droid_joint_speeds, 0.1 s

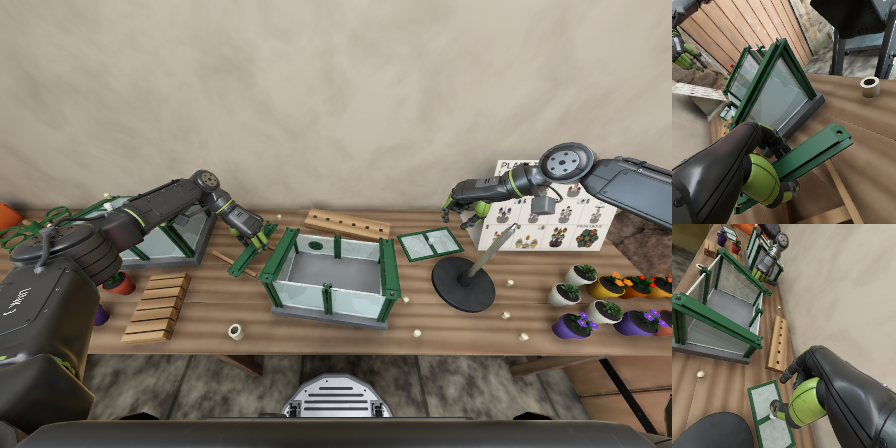R joints 98 72 -103 100 114 -54 -38, 472 -297 234, 0 1 -100, 53 85 1, 15, tips 15 25 124, 15 67 126, 6 44 74, -10 40 66, -21 39 59. L joints 71 39 -86 54 121 -83 -104, 503 254 82, -4 -2 -100, 38 92 -3, 37, tips 15 -20 124, 23 -72 126, 6 -73 125, -10 -42 57, -22 -42 51. Torso joints 443. Base. Head 0 49. Camera 102 -1 649, 66 0 -75, 0 -100 0

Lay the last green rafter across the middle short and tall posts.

[0.00, 0.00, 0.00, 0.00, 0.00, 0.00, 0.00, 0.85, 0.000, 0.000, 0.000, 0.000, 0.000, 0.000, 0.000, 0.000, 0.000, 0.000, 0.000, 0.000, 0.000, 0.000, 0.000, 0.31, 0.17, 0.15, 0.34, 0.03, -0.29, 0.55, 0.76, -0.009, 0.008, 0.001, 0.000, 0.000, 0.000, 0.000, 0.000, 0.000, -0.009, -0.014, -0.011, 0.000, 0.000, 0.000, 0.000, 0.000, 0.000, 0.00, 0.00, 0.00]
